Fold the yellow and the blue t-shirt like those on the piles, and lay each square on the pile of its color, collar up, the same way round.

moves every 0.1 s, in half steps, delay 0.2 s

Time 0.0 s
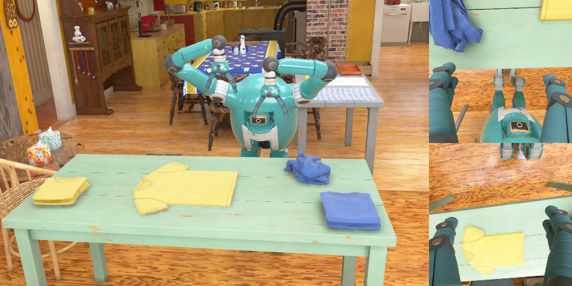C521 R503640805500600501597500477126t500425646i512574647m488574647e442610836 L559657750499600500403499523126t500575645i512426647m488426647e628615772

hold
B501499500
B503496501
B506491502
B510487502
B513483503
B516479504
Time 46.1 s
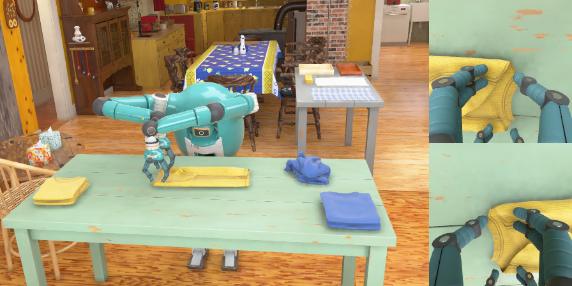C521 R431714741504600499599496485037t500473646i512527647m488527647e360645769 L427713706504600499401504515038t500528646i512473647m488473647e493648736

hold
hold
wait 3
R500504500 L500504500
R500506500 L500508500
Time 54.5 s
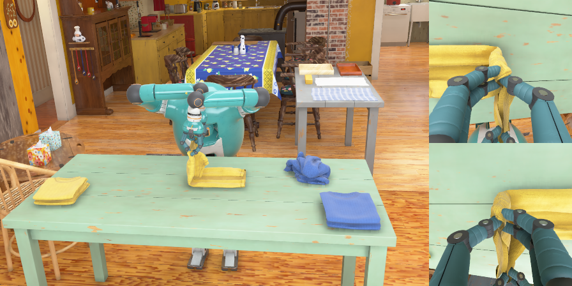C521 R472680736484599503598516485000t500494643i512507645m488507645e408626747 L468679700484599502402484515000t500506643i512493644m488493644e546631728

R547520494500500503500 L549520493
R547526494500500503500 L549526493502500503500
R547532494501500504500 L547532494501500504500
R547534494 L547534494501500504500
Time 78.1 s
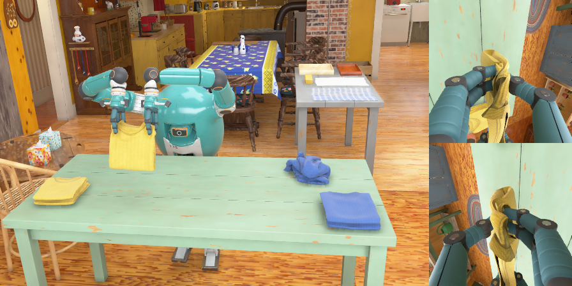C521 R391651693494591459514542590005t500489644i512512645m488511645e346624767 L425651688493590458486457411002t500509643i512490645m488490645e499612741

B502463500
B502465500
B501465500
B501467500
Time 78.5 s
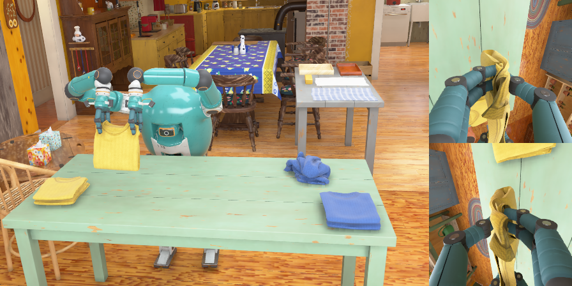C521 R374651695494591459514542590005t500489644i512512645m488511645e330624768 L409651689493590458486457411002t500509643i512490645m488490645e482612743

B501469499
B501472499
B501475500
B501478501
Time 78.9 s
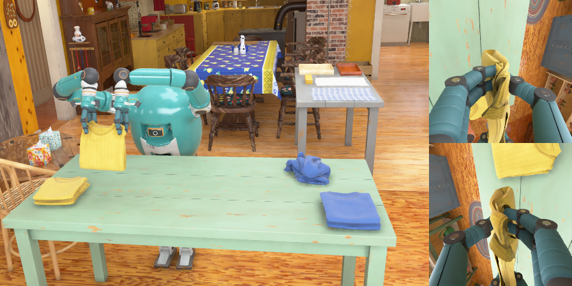C521 R359651696494591459514542590005t500489644i512512645m488511645e315624770 L394651691493590458486457411002t500509643i512490645m488490645e467612744

B500481500
B500485500
B500489500
B501493500
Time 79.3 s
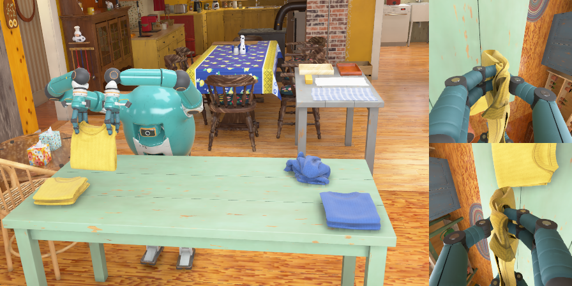C521 R350652697494591459514542590005t500489644i512512645m488511645e305624771 L385651692493590458486457411002t500509643i512490645m488490645e457612745

hold
hold
B500499500
B500498500
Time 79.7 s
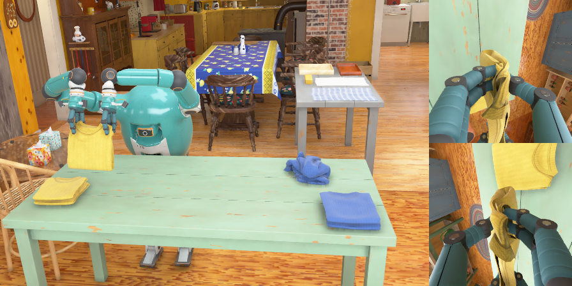C521 R348652697494591459514542590005t500489644i512512646m488511645e302624772 L382651692493590458486457411002t500509643i512490645m488490645e454612746

B500496500
B500495500
B500495500
B500495500
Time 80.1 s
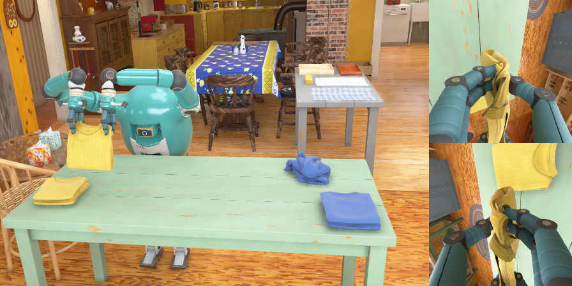C521 R347651698494591459514542590005t500489644i512512645m488511645e301624772 L381651692493590458486457411002t500509643i512490645m488490645e453612746

B500494500
B500493500
B500492500
B500491500
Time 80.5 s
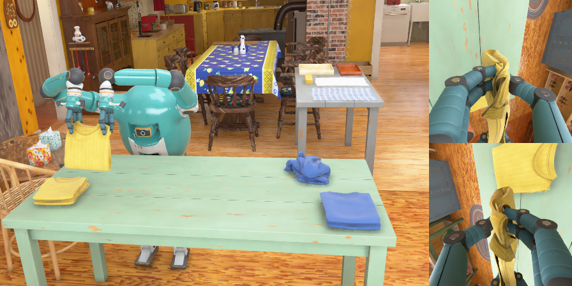C521 R344651698494591459514542590005t500489644i512512645m488511645e299624772 L379651693493590458486457411002t500509643i512490645m488490645e451612746

B500491500
B501491500
B501490500
B500490500
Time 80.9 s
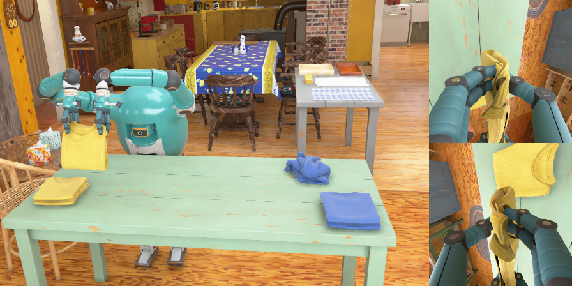C521 R340651699494591459514542590005t500489644i512512645m488511645e295624773 L375651693493590458486457411002t500509643i512490645m488490645e447612747

B500490500
B500490500
B500489500
B501489500
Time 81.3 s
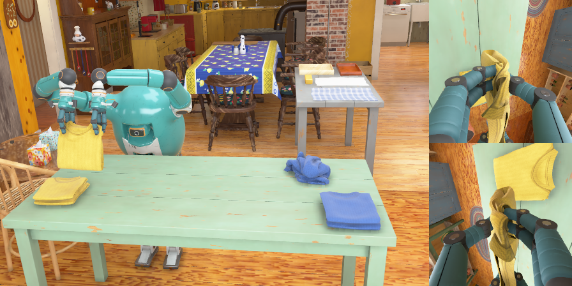C521 R336651699494591459514542590005t500489644i512512646m488511645e290624773 L371651694493590458486457411002t500509643i512490645m488490645e443612747

B501490500
B500490500
B500490500
B500490500
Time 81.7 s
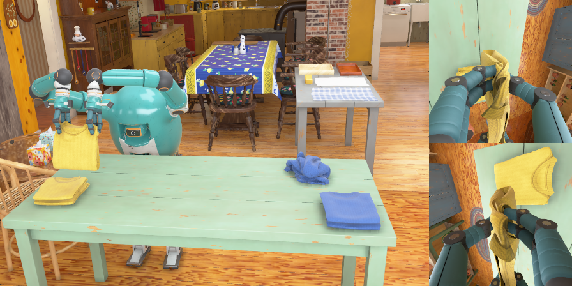C521 R331652699494591459514542590005t500489644i512512645m488511645e286624773 L366651694493590458486457411002t500509643i512490645m488490645e438612748

B501491500
B501491500
B500492500
B500492500
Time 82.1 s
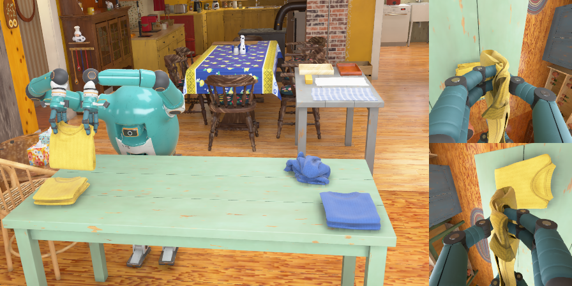C521 R327651700494591459514542590005t500489644i512512645m488511645e281624774 L362651695493590458486457411002t500509643i512490645m488490645e434612748

B500493500
B500494500
B500494500
B500495500
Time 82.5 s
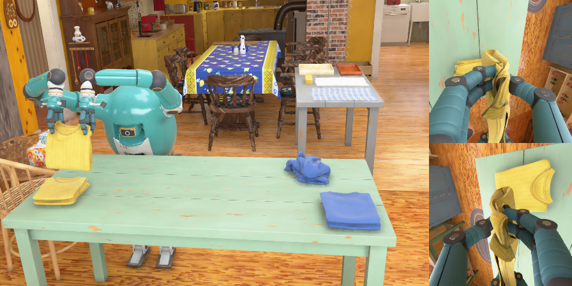C521 R324651700494591459514542590005t500489644i512512645m488511645e278624774 L358651695493590458486457411002t500509643i512490645m488490645e430612748

B500496500
B500497500
hold
B500499500
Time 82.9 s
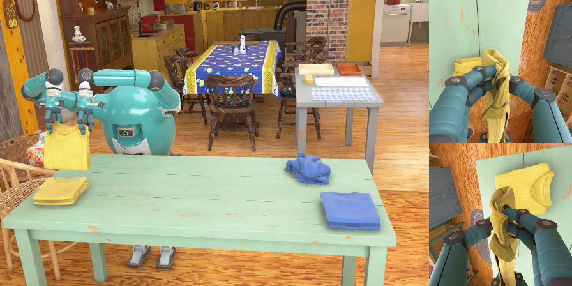C521 R321651701494591459514542590005t500489644i512512645m488511645e276624775 L356651695493590458486457411002t500509643i512490645m488490645e428612749

hold
hold
hold
hold
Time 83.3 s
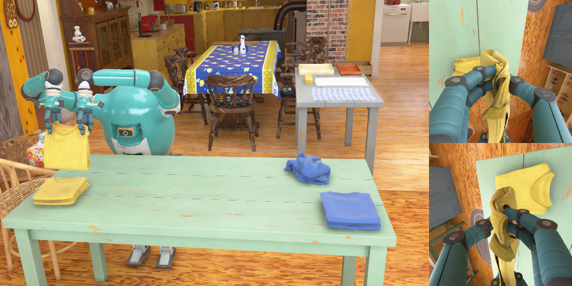C521 R321651701494591459514542590005t500489644i512512646m488511645e275624775 L356651695493590458486457411002t500509643i512490645m488490645e427612749

L500500500
hold
R500500500
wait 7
L500500500
hold
hold
hold
hold
hold
R498500497 L498500497
R493500493498498501500 L494500495498498501500
R488500486 L489500491496498501500
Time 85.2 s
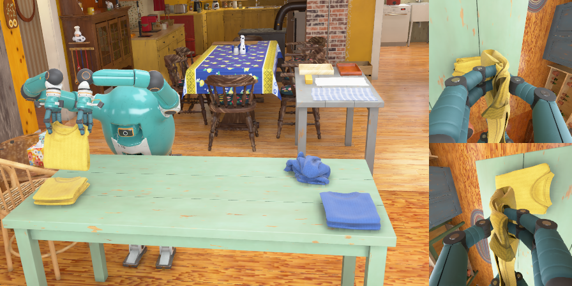C521 R321651701494591459514542590005t500489644i512512646m488511645e275624775 L356651695493590458486457411002t500509643i512490645m488490645e427612749

R484500484496498501500 L486502488496498501500
R483502483496496501500 L485502486496496501500
R481504479496494501500 L483502483496494501500
R477506475494496502500 L479504481494494499500
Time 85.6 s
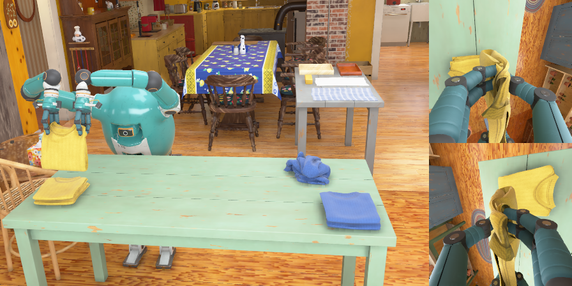C521 R319651698494590457513543589005t500489644i512512645m488511645e275624775 L354651693493589456487455411002t500509643i512490645m488490645e425613749

R476506473493496500500 L478508479493496500500
R475508471493494500500 L477510477494496502500
R474510470491494501500 L475510476493494500500
R474512470492494503500 L475512476493494500500
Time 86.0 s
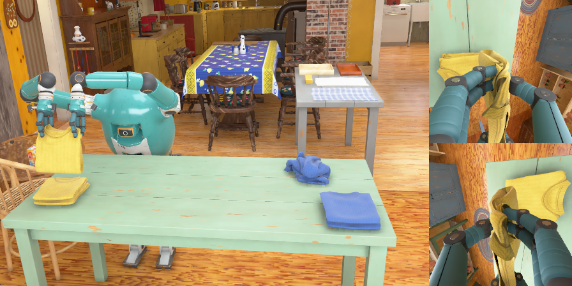C521 R315653693495588453509547588005t500489644i512512645m488511645e273626775 L349652689495588452491452413002t500509643i512490645m488490645e418614749

R478514472494496502500 L479514478493496500500
R482516474494496499500 L484514477493496500500
R484516474494496499500 L485516479494496502500
R484520474494498502500 L487520478494496502500
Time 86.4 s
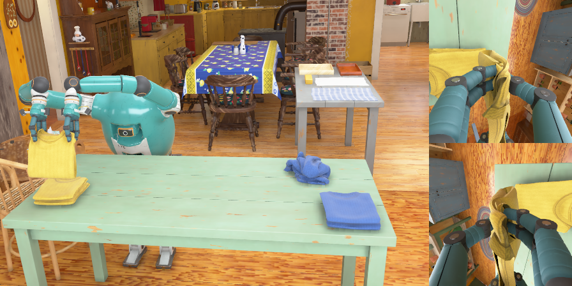C521 R309655686497586449505552585005t500489643i512512645m488511645e272629774 L344654684497585448494448415002t500509643i512490645m488490645e411618749

R487522475494498502500m500486494 L489524478
R490530475496498501500e498512497 L492528479496498501500
R491534480496498501500e494514499 L492534481496498501500
R492536486e493516500 L494536487
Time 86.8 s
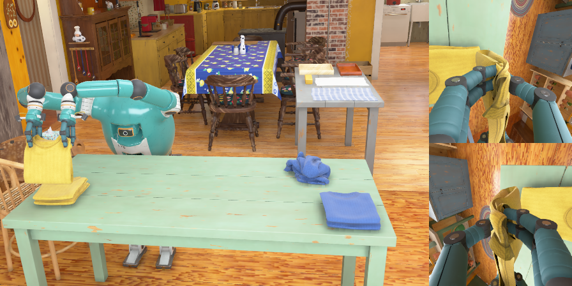C521 R306660680498583445503555583005t500489644i512512645m488511645e271633773 L341659679498583445497445417002t500509643i512490645m488490645e406622749

R494536492e492512503 L494536492497500500500
R496534501e491510504 L498536501500500500500
R499532508503500500500 L500534510503500500500
R500532517507500500500 L503532518507498500500
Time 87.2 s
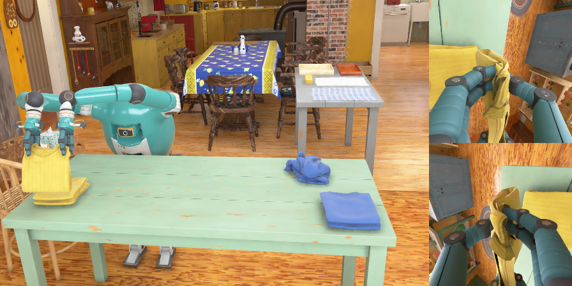C521 R305668676498582443503557582005t500489644i512512645m488511645e270636773 L339667675498582443497443418002t500509643i512490645m488490645e404626748

R502532523509500499500 L503532522509498499500
R501532526509500499500 L503530525509500499500
R502532528510498500500 L502530528510500500500
R502530528510498500500 L502530528512500499500
